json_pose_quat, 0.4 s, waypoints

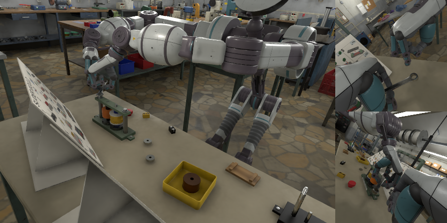R 743 -475 121, 29 34 -89, 57 68 45, 0, tips 30 54 100, 26 59 154, 8 55 93. L 762 -368 107, -4 3 -100, -78 62 5, 0, tips 25 -44 132, 28 -72 135, 8 -56 78. Base. Camera 1280 444 514, -68 -57 -47, -67 74 7
{"right": {"position": [0.743, -0.475, 0.121], "rotation": [0.082, 0.333, 0.914, 0.217], "gripper": 0.000, "thumb": [0.030, 0.054, 0.100], "index": [0.026, 0.059, 0.154], "middle": [0.008, 0.055, 0.093]}, "left": {"position": [0.762, -0.368, 0.107], "rotation": [0.010, 0.434, -0.901, -0.022], "gripper": 0.000, "thumb": [0.025, -0.044, 0.132], "index": [0.028, -0.072, 0.135], "middle": [0.008, -0.056, 0.078]}, "base": [0.000, 0.000, 0.000]}

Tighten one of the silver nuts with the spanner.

{"right": {"thumb": [0.030, 0.055, 0.099], "index": [0.026, 0.060, 0.153], "middle": [0.008, 0.054, 0.094]}, "left": {"position": [0.764, -0.364, 0.108], "rotation": [0.011, 0.434, -0.901, -0.022], "thumb": [0.027, -0.052, 0.129], "index": [0.029, -0.064, 0.131], "middle": [0.009, -0.056, 0.078]}}
